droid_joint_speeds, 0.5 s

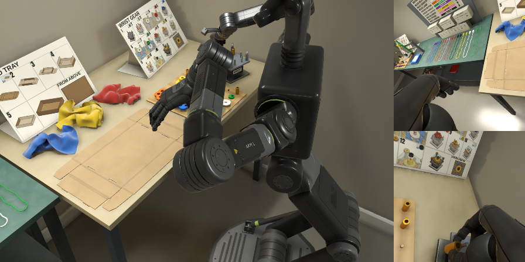R joints 30 99 -46 108 54 -62 83, 366 -587 139, 0 -1 -100, 57 -82 1, 4, tips 15 32 124, 16 57 126, 6 45 63, -10 42 56, -22 42 51. L joints 139 63 -86 140 -78 107 -87, 277 239 387, 0 1 -100, -94 -34 0, 96, tips 15 12 123, 21 -106 124, 4 -106 125, -13 -107 122, -28 -104 102. Torso joints 324. Base. Camera -34 1056 1069, 23 -74 -64, -96 -27 -3

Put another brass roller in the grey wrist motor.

[0.12, 0.54, -0.57, -0.13, 0.39, 0.75, -0.38, 1.00, 0.000, 0.000, 0.000, 0.000, 0.000, 0.000, 0.000, 0.000, 0.000, 0.000, 0.000, 0.000, 0.000, 0.000, 0.000, 0.00, 0.00, 0.00, 0.00, 0.00, 0.00, 0.00, 0.00, 0.000, 0.000, 0.000, 0.000, 0.000, 0.000, 0.000, 0.000, 0.000, 0.000, 0.000, 0.000, 0.000, 0.000, 0.000, 0.001, 0.000, 0.000, 0.000]
